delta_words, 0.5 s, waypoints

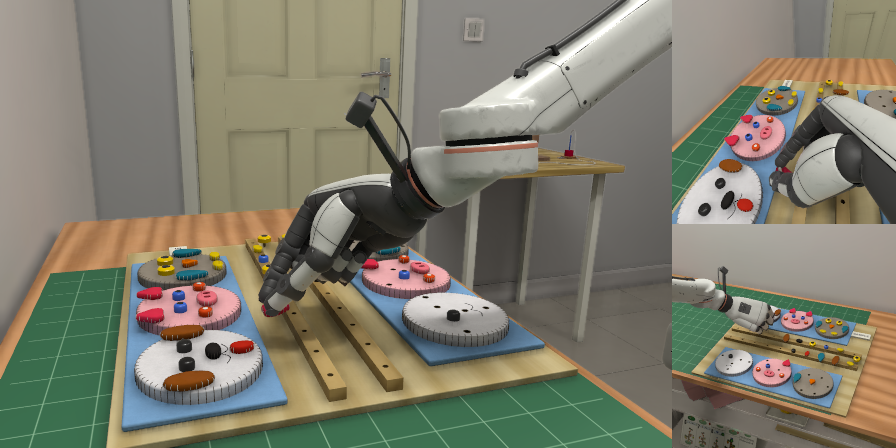R -67 249 610, -60 78 -18, -29 0 96, 0, tips 21 52 176, 23 80 178, 9 62 97, -14 59 86, -30 57 78. Base. Camera 321, 0 26 96, 100 -1 0

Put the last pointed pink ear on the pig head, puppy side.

R right 4 up 12 away 5 tipaway 4 ccw 11 tipright 10t500503499i500498499m500500500r499500500l501499501
